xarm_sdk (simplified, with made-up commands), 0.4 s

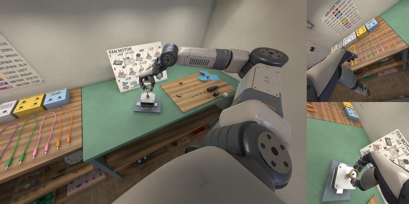R 507 -290 159, 0 0 -100, 87 49 0, 27, tips 15 21 125, 24 64 126, 6 62 126, -10 43 56, -22 42 51. L 380 400 304, 0 0 -100, -100 0 0, 96, tips 15 12 123, 21 -106 124, 4 -106 125, -13 -107 122, -28 -104 102. Base. Camera 115 -47 531, 55 -40 -73, -59 -81 0
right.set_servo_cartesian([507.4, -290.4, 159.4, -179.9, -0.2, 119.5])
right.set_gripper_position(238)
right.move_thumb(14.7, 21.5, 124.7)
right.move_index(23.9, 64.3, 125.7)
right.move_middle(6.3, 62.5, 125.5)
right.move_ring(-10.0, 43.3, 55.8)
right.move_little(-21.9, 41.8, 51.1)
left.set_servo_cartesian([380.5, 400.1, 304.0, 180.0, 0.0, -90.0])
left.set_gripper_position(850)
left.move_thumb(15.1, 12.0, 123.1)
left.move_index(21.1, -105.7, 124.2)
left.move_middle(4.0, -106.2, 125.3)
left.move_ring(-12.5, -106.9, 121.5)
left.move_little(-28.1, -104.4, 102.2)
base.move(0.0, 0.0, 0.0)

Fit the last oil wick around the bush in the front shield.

right.set_servo_cartesian([511.7, -290.8, 154.0, -179.9, -0.2, 119.5])
right.set_gripper_position(106)
right.move_thumb(16.0, 32.4, 122.9)
right.move_index(23.1, 59.3, 124.4)
right.move_middle(6.0, 58.2, 124.0)
right.move_ring(-10.1, 43.6, 55.6)
right.move_little(-21.6, 41.9, 51.2)
left.set_servo_cartesian([380.4, 400.2, 304.0, 180.0, 0.0, -90.0])
base.move(0.0, -0.1, 0.0)
